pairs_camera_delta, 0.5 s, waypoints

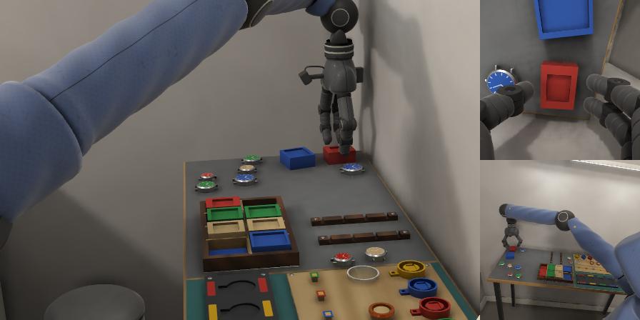R 210 -43 1697, 4 95 32, -15 -31 94, 60, tips 0 -42 177, 15 41 178, -15 41 178. Base. Camera 550, -5 -95 -32

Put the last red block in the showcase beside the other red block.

position x=+0 y=+10 z=+3 grip=-15 thumb thumb_x=+0 thumb_y=+8 thumb_z=+0 index index_x=+0 index_y=-7 index_z=+0 middle middle_x=+0 middle_y=-8 middle_z=+0 | base forward=+0 left=+0 turn_left=+0.0
